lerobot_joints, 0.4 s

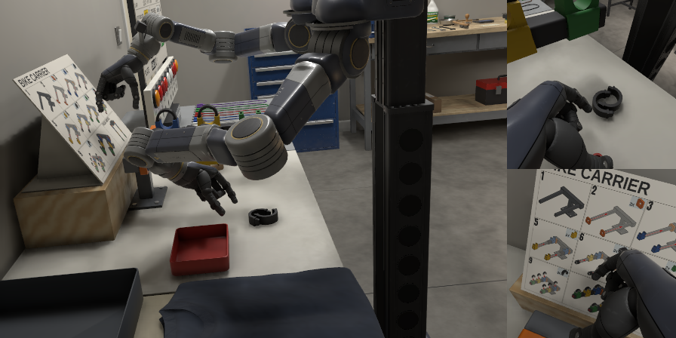R joints 33 84 -71 86 67 -65 61, 602 -46 281, 0 46 -89, 100 0 0, 49, tips 15 3 125, 15 91 125, 6 43 74, -10 40 66, -22 39 59. L joints 41 65 -92 74 107 -103 -60, 346 176 74, -53 29 -80, 37 93 9, 44, tips 15 -6 125, 15 -88 126, 6 -43 74, -10 -40 66, -21 -39 60. Torso joints 583. Base. Camera 312 1304 560, -3 -94 -34, -99 6 -8
{"right_j1.pos": 32.8, "right_j2.pos": 83.8, "right_j3.pos": -71.4, "right_j4.pos": 85.8, "right_j5.pos": 67.0, "right_j6.pos": -65.4, "right_j7.pos": 60.9, "right_grip.pos": 52, "right_thumb_x.pos": 14.7, "right_thumb_y.pos": 2.7, "right_thumb_z.pos": 124.5, "right_index_x.pos": 14.7, "right_index_y.pos": 90.8, "right_index_z.pos": 125.4, "right_middle_x.pos": 6.3, "right_middle_y.pos": 43.5, "right_middle_z.pos": 73.9, "right_ring_x.pos": -9.8, "right_ring_y.pos": 40.0, "right_ring_z.pos": 65.9, "right_little_x.pos": -21.6, "right_little_y.pos": 39.4, "right_little_z.pos": 59.4, "left_j1.pos": 41.1, "left_j2.pos": 65.3, "left_j3.pos": -92.0, "left_j4.pos": 74.2, "left_j5.pos": 107.5, "left_j6.pos": -103.4, "left_j7.pos": -60.3, "left_grip.pos": 46, "left_thumb_x.pos": 15.1, "left_thumb_y.pos": -6.3, "left_thumb_z.pos": 124.7, "left_index_x.pos": 15.0, "left_index_y.pos": -87.7, "left_index_z.pos": 125.5, "left_middle_x.pos": 6.5, "left_middle_y.pos": -43.5, "left_middle_z.pos": 74.3, "left_ring_x.pos": -9.6, "left_ring_y.pos": -40.4, "left_ring_z.pos": 66.1, "left_little_x.pos": -21.4, "left_little_y.pos": -39.2, "left_little_z.pos": 59.8, "t1.pos": 582.5, "forward.pos": 0.0, "left.pos": 0.0, "turn_left.pos": 0.0}

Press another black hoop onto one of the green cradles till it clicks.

{"right_j1.pos": 32.8, "right_j2.pos": 84.0, "right_j3.pos": -71.3, "right_j4.pos": 85.8, "right_j5.pos": 67.1, "right_j6.pos": -65.5, "right_j7.pos": 60.9, "right_grip.pos": 51, "right_thumb_x.pos": 14.6, "right_thumb_y.pos": 3.0, "right_thumb_z.pos": 124.5, "right_index_x.pos": 14.7, "right_index_y.pos": 90.8, "right_index_z.pos": 125.4, "right_middle_x.pos": 6.3, "right_middle_y.pos": 43.5, "right_middle_z.pos": 74.0, "right_ring_x.pos": -9.8, "right_ring_y.pos": 40.1, "right_ring_z.pos": 66.0, "right_little_x.pos": -21.4, "right_little_y.pos": 39.3, "right_little_z.pos": 59.5, "left_j1.pos": 27.2, "left_j2.pos": 61.7, "left_j3.pos": -93.5, "left_j4.pos": 71.7, "left_j5.pos": 109.2, "left_j6.pos": -104.2, "left_j7.pos": -62.9, "left_grip.pos": 46, "left_thumb_x.pos": 14.8, "left_thumb_y.pos": -7.1, "left_thumb_z.pos": 124.6, "left_index_x.pos": 15.0, "left_index_y.pos": -87.9, "left_index_z.pos": 125.5, "left_middle_x.pos": 6.5, "left_middle_y.pos": -43.5, "left_middle_z.pos": 75.0, "left_ring_x.pos": -9.6, "left_ring_y.pos": -40.5, "left_ring_z.pos": 66.1, "left_little_x.pos": -21.2, "left_little_y.pos": -39.2, "left_little_z.pos": 59.2, "t1.pos": 581.4, "forward.pos": 0.0, "left.pos": 0.0, "turn_left.pos": 0.0}
